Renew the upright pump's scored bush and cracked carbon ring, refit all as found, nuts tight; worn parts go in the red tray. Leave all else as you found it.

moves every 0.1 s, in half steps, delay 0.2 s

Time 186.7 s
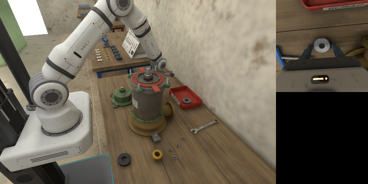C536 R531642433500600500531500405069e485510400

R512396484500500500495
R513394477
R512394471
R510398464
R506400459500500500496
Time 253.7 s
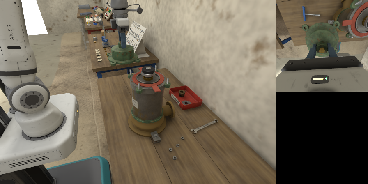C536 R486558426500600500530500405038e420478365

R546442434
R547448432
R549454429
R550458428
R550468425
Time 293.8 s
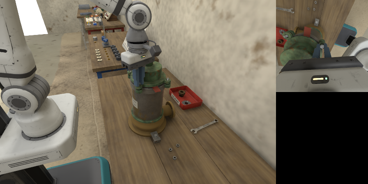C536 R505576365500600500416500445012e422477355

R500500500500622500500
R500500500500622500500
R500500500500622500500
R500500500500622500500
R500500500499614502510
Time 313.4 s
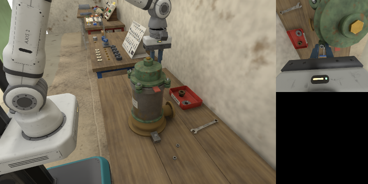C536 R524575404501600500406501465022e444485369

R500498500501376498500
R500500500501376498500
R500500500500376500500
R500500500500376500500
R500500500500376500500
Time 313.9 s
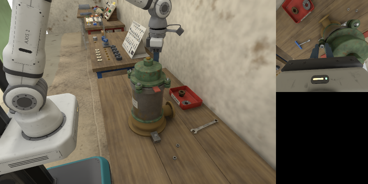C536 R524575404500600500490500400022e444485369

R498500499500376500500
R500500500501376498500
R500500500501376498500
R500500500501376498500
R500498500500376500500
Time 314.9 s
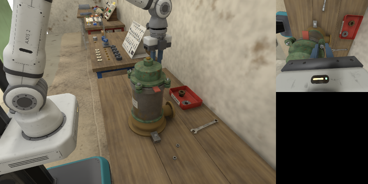C536 R524575404500600500584500554022e444485369

R500500500500426500500
R500500500500470500500
hold
hold
hold
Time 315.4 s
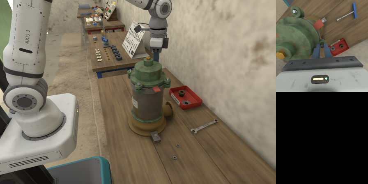C536 R524575404500600500521500598013e444485369

R500498500500510500500
R500498500500550500500
R500498500500596500500
R500498500500620500500
R500498500500624500500
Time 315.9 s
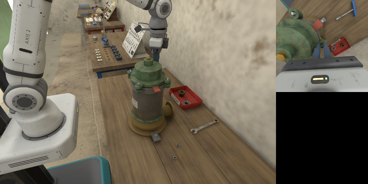C536 R524575404500600500535500594012e444485369

R500498500499624502500
R500498500499624502500
R500498500499624502500
R500498500500624500500
R500500500500624500500
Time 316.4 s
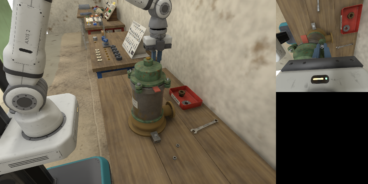C536 R524575404500600500599500511012e444485369

R500500500500624500500
R500500500499624502500
R500500500500624503500
R500500500500624500500
R500500500500624500500
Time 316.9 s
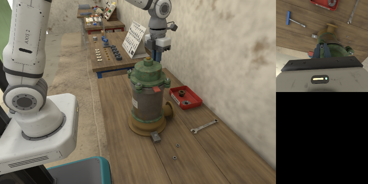C536 R524575404500600500554500416012e444485369

R500500500500624500500
R500500500500624500500
R500500500500624500500
R500500500500626503500
R500500500500626503500
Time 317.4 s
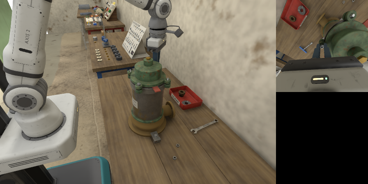C536 R524575404501600500447500415012e444485369

R500500500500624500500
R500500500498624499500
R500500500499624502500
R500500500499624502500
R500500500500616500510
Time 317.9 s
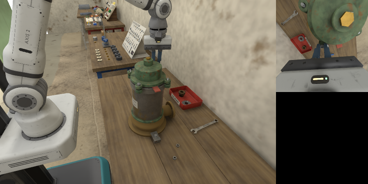C536 R524575404500600500401500511012e444485369

R500500500500574500500
R500498500500530500500
hold
hold
hold
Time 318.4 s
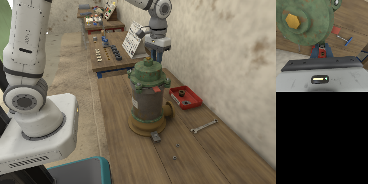C536 R524575404500600500437500578022e444485369

hold
R498500499500450500500
R498500499500402500500
R500500500500380500500
R500500500500378500500
R500500500500378500500
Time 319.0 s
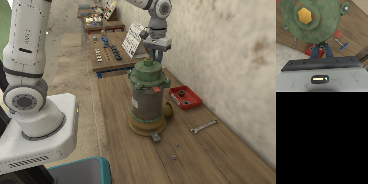C536 R524575403500600500415500553022e444485369

R500500500501378498500
R500500500501378498500
R498500499500378500500
R500500500500378500500
R500500500500378500500
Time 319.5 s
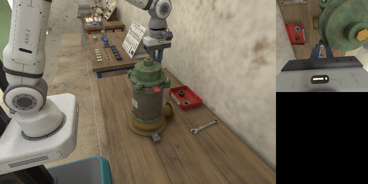C536 R524575404501600500414501448022e444485369

R500498500500378500500
R500498500500378500500
R500500500501378498500
R500500500501378498500
R498500499500378500500
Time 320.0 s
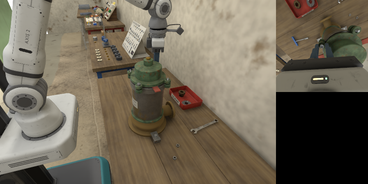C536 R524575404500600500508500400022e444485369

R500500500500378500500
R500500500500378500500
R500498500501378498500
R500500500501378498500
R500500500500378500500
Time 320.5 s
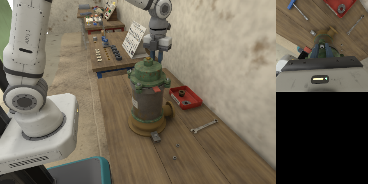C536 R524575403500600500592500462022e444485369

R500500500498378499500
R499500502501378498500
R497498500501378498500
R498500499501386498478
R500500500500428500500
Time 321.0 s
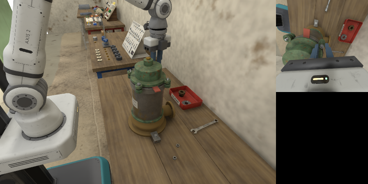C536 R524575404500600500576500565022e444485369

R501500498500472500500
hold
hold
hold
R501500498500510500500
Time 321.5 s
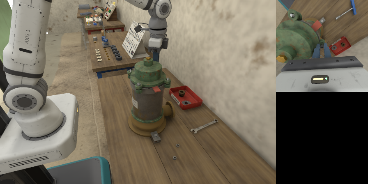C536 R524575404500600500531500595012e444485369

R501500498500550500500
R501500498500596500500
R501500498499620502500
R501500498499626502500
R500500497499626502500
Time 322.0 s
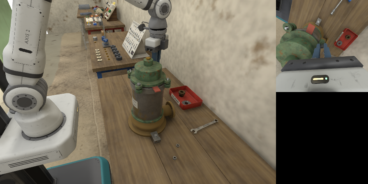C536 R524575404500600501569499572012e444485369

R500500497499626502500
R500500497499626502500
R498500499499626502500
R498500499499626502500
R498500499500626503500
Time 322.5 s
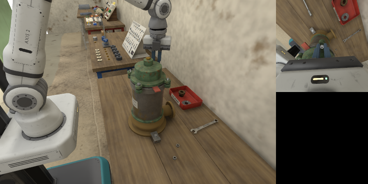C536 R524575404501600501595499469012e444485369

R497500498500624503500
R497500498500624503500
R496500499500624503500
R497500500500624503500
R497500500500624503500
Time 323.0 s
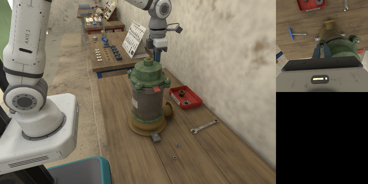C536 R525575404501600500513500401012e444485369

R497500500500626503500
R497500500500626503500
R497500500500624503500
R497500500499624502500
R499500502499624502500
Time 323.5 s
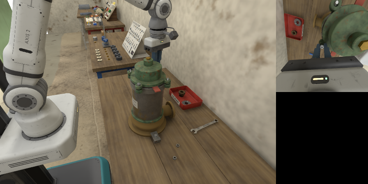C536 R524576403500600500416500446012e444485369

R499500502500624500500
R499500502500624500500
R499500502502624501500
R499500502502616501510
R499500502500574500500
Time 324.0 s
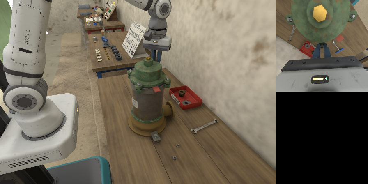C536 R524576403500600500414500552012e444485369

R500500500500530500500
hold
hold
hold
R500500500500450500500
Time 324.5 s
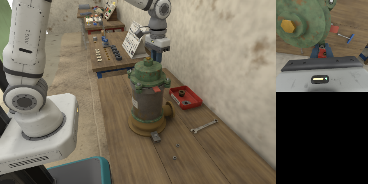C536 R524576403500600500445500584022e444485369

R500500500500400500500
R500498500500378500500
R500498500500376500500
R500500500501376498500
R500500500501376498500
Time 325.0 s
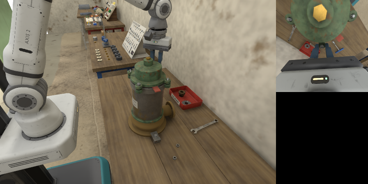C536 R524575403500600500405500531022e444485369

R500500500500376500500
R500498500500376500500
R500500500500376500500
R500500500501376498500
R500500500501376498500
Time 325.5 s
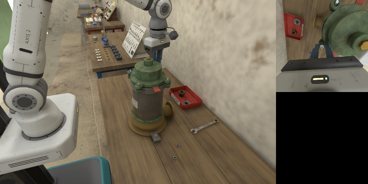C536 R524575404500600500430500428022e444485369

R500500500500376500500
R500498500500376500500
R500500500500376500500
R500500500501378498500
R500500500501378498500
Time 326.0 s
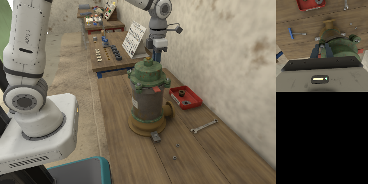C536 R524575404500600500534500406022e444485369

R500498500500376500500
R500500500500376500500
R500500500501376498500
R498500499501376498500
R498498499501376498500
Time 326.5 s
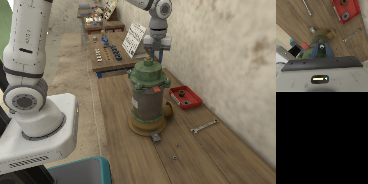C536 R524576404500600500599500489022e444485369

R500500500500376500500
R500500500501376498500
R500500500501384498478
R500498500501426498500
R500500500498472499500
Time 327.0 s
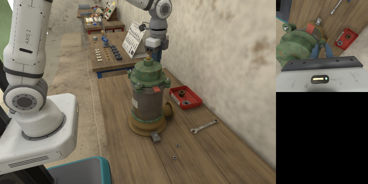C536 R524576404500600501554500584022e444485369

hold
R500500500500508500500
R500500500500550500500
R500500500500596500500
R500500500500618500500
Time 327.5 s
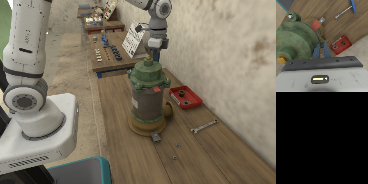C536 R524575404500600500539500592012e444485369

R500500500499622502500
R500500500500624503500
R500500500502624501500
R500500500500624500500
R500500500499624502500
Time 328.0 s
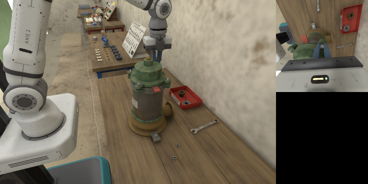C536 R524576404500600500599500511012e444485369

R500500500499624502500
R500500500499624502500
R500500500500624500500
R500500500500624500500
R500500500502624501500
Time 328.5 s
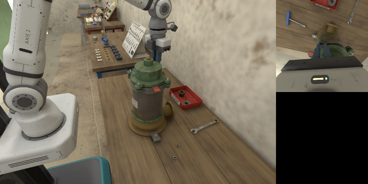C536 R524576404500600500553500415012e444485369

R500500500502624501500
R500500500499624502500
R500500500499624502500
R500500500500624500500
R500500500500624500500
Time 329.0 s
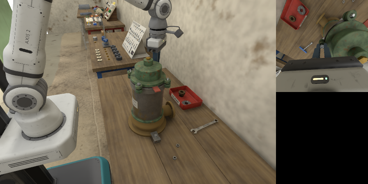C536 R524576404500600500447500415012e444485369

R500500500500624500500
R500500500500624500500
R500500500500624500500
R500500500500624500500
R500500500500624500500
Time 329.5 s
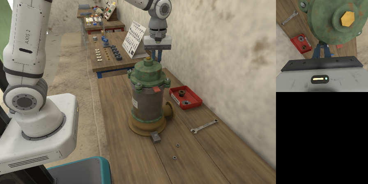C536 R524576404500600500401500511012e444485369

R500500500499616502510
R500500500499576502500
R500500500500530500500
hold
hold
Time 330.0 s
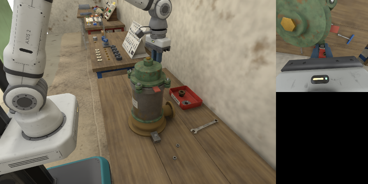C536 R524576404500600500446500584022e444485369

hold
R500500500500450500500
R500500500500402500500
R500500500500380500500
R500500500500378500500
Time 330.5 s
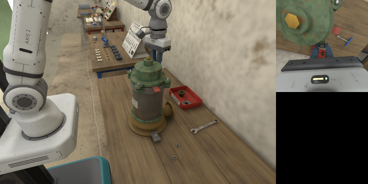C536 R524576404500600500428500570022e444485369

R498500499501376498500
R498500499503378500500
R498498499500378500500
R500498500500378500500
R500500500500376500500
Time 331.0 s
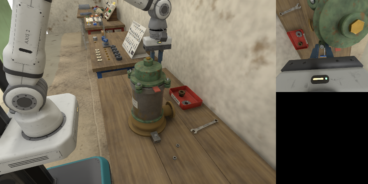C536 R524576403500600500405500468022e444485369

R500500500500378500500
R500500500501378498500
R500500500501378498500
R500500500500378500500
R500500500500376500500
